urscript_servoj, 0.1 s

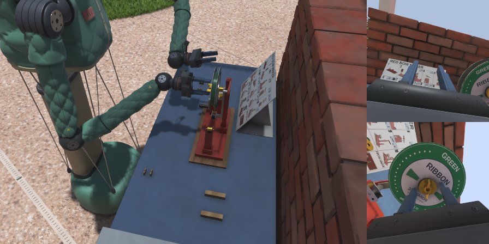R joints -1 12 -34 123 -53 -45 140, 676 -46 299, 100 0 2, -2 8 100, 56. L joints 59 50 -103 125 -56 -88 108, 675 168 334, 97 0 26, 0 -100 1, 47. Torso joints 863. Base. Camera 801 -1126 1131, -15 70 -70, 98 22 0
servoj([-0.0126, 0.2118, -0.5860, 2.1435, -0.9294, -0.7787, 2.4493]) # right
rq_move(126) # right
servoj([1.0218, 0.8650, -1.8013, 2.1763, -0.9759, -1.5408, 1.8823]) # left
rq_move(147) # left
set_torso([0.863])
set_base([0.000, 0.000, 0.0000])

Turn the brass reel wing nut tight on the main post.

servoj([0.0733, 0.3234, -0.6961, 2.1442, -0.9396, -0.8972, 2.0838]) # right
rq_move(124) # right
